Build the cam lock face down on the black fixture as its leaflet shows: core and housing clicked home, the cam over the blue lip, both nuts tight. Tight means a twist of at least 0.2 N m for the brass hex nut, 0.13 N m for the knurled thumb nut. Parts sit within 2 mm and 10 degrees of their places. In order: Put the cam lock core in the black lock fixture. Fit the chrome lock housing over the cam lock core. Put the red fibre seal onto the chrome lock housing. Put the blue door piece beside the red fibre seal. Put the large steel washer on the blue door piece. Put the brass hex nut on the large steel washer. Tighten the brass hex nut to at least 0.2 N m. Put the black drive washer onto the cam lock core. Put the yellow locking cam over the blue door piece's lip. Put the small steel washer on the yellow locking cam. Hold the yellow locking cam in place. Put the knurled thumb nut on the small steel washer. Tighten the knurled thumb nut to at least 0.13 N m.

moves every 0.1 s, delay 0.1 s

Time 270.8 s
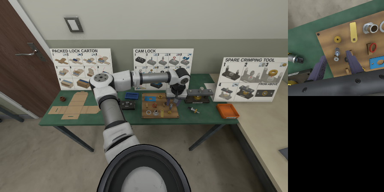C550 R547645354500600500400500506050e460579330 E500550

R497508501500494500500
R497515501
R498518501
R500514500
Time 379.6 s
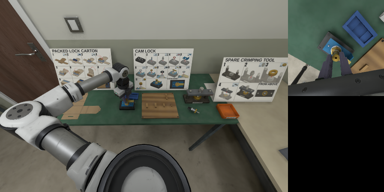C550 R472641361500600500572500569019e419572288 E500550

R500500500501559499500
R500500500501559499500
R500500500500559499500
R500500500500559499500
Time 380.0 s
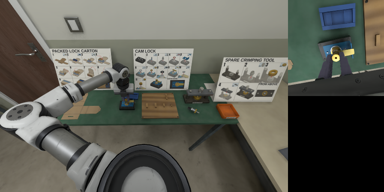C550 R472641361499600500598500480019e419572288 E500550

R500500500500559499500
R500500500500559499500e500505500
R500500500500559499500
R500500500500559499500
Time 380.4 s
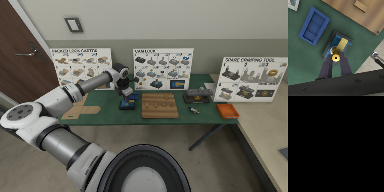C550 R472641361500600500549501413019e419573288 E500550

R500500500499559499500
R500500500499559499500
R500500500500559499500
R500500500500559500500
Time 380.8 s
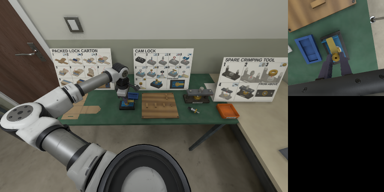C550 R472641361500600500476500403019e419573288 E500550

R500500500500559500500
R500500500500559500500e500503500
R500500500500559500500
R500500500500559500500
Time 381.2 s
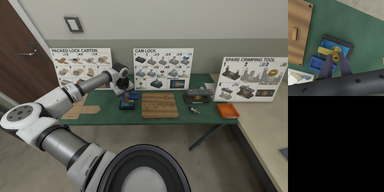C550 R472640361500600500411500455019e419573288 E500550

R500500500500559500500
R500500500500555499500
R500500500500535500500
R500500500500513500500
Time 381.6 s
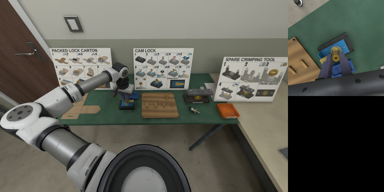C550 R472640361500600500406500535019e419573288 E500550

hold
hold
R500500500500500500510
R500500500500500500506
hold
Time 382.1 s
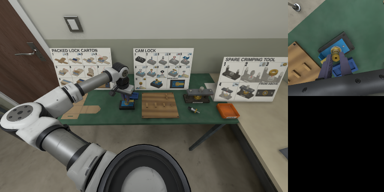C550 R472640361500600500407500537023e419573288 E500550

hold
R500500500500496500500
R500500500500476500500
R500500500500455500500e500501500
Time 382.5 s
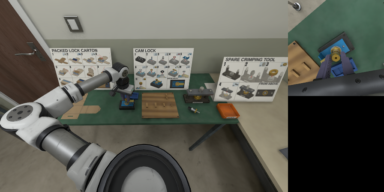C550 R472640361500600500403500524025e419573288 E500550

R500500500500444500500
R500500500500441500500
R500500500499441500500
R500500500499441500500e499502499
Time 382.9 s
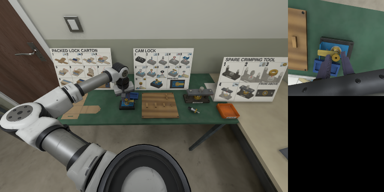C550 R472640361500600500412500453025e419573288 E500550

R500500500500441501500
R500500500500441501500
R500500500500441500500
R500500500500441500500
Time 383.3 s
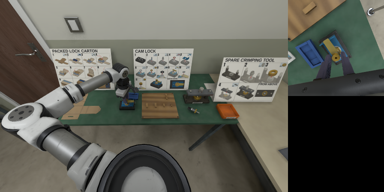C550 R472641361500600500478500402025e419573288 E500550

R500500499500441500500
R500500500500441500500e501501501
R500500500500441500500
R500500500500442500500
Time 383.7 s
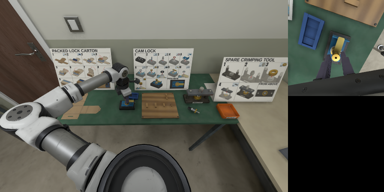C550 R472640361500600500560500420025e419572288 E500550

R500499500500442501500
R500500500499441501500e500501501
R500500500500441500500
R500501500500441500500
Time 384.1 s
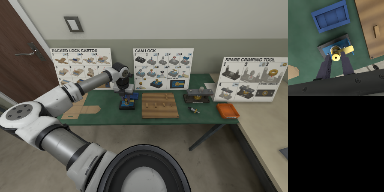C550 R472641361500600500600500503025e419573288 E500550

R500500500500441500500
R500500500500441501500
R500500500500441501500
R500500500500441500500
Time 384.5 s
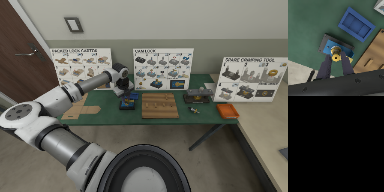C550 R472641361500600500571500571025e419572288 E500550

R500500500500441500500e500501500
R500500500499441500500
R500500500499441500500
R500500500500445501475
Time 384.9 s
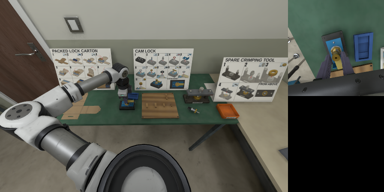C550 R472641361500600500492500600025e419571288 E500550

R500500500500465501500
R500500500500487500500
hold
hold
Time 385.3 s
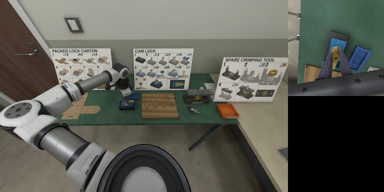C550 R472641361500600500453500588019e419570288 E500550

R500500500
R500500500500504500500
R500500500500524500500
R500500500500545500500e499504499
R500500500500556499500
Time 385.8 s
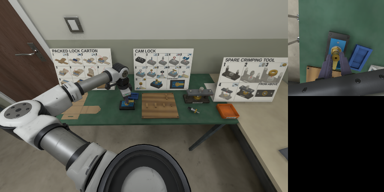C550 R472641361500600500474500597018e419571288 E500550

R500500500500559499500
R500500500500559499500
R500500500500559500500
R500500500500559499500
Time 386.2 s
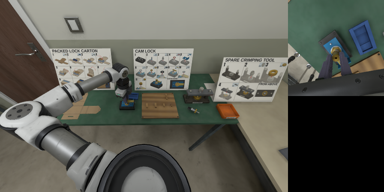C550 R472641361500600500555500583018e419571288 E500550

R500500500500559499500
R500500500500559499500e500505500
R500500500500559499500
R500500500500559499500
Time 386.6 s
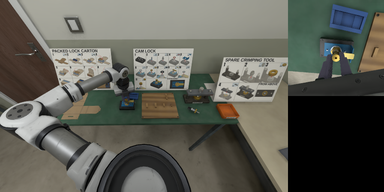C550 R472641361500600500597500523018e419572288 E500550

R500500500500559499500
R500500500500559499500
R500500500500559499500
R500500500500559499500
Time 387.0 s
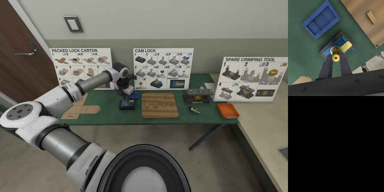C550 R472641361499600500574501433018e419572288 E500550

R500500500500559499500
R500500500500559499500
R500500500499558499500
R500500500499559499500
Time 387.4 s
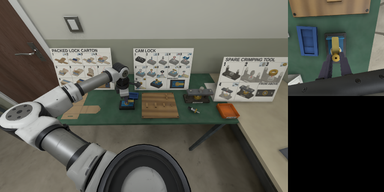C550 R472641361500600501508501400018e419572288 E500550

R500500500500559499500e500503500
R500500500500559500500
R500500500500559500500
R500500500500559500500
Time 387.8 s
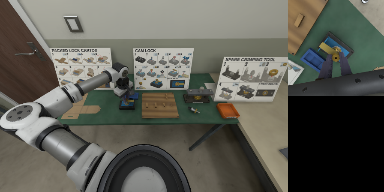C550 R472640361500600500430500429018e419573288 E500550

R500500500500559499500
R500500500500559499500
R500500500500555500500
R500500500500535500500
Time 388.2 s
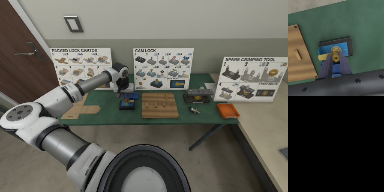C550 R472640361500600500401500517018e419572288 E500550

hold
R500500500500502499500
hold
hold
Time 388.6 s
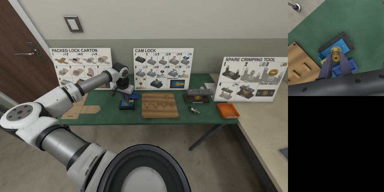C550 R472641361500600500407500537018e419573288 E500550

R500500500500500500510
R500500500500500500507
hold
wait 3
R500500500500496500500e499504499
